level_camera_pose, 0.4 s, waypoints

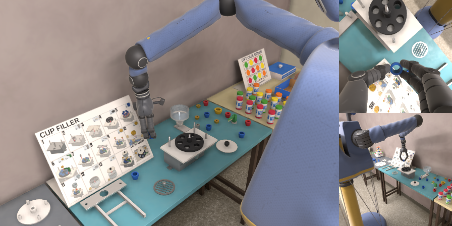R -92 765 1107, 14 99 0, -3 0 -100, 21, tips 0 -23 176, 15 20 178, -15 21 178. Base. Camera 961, -1 52 86, 100 1 0
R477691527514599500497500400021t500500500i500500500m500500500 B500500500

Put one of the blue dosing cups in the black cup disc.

R488688534514599500497500400006t500516494i500487496m500487495 B500500499
